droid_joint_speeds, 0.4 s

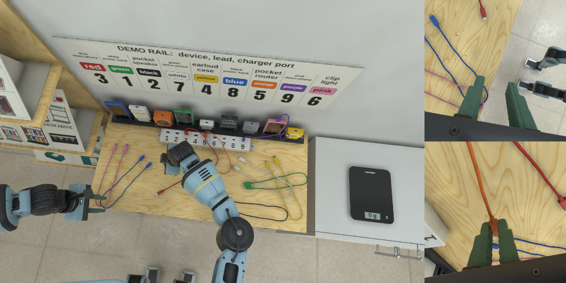R joints 96 13 -81 59 89 -70 -52, 610 -24 55, 2 37 -93, -100 -6 -4, 10. L joints 138 52 -124 124 104 -48 -19, 417 159 158, 6 -40 -91, -99 -14 0, 30. Torso joints 446. Base. Camera 388 -232 1123, 30 4 -95, 12 -99 0

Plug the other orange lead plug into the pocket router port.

[0.44, 0.23, -0.33, 0.56, -0.43, -0.15, -0.30, 1.00, 0.01, 0.00, 0.01, 0.00, 0.00, -0.01, 0.00, 0.72, -0.002, 0.000, 0.000, 0.000]
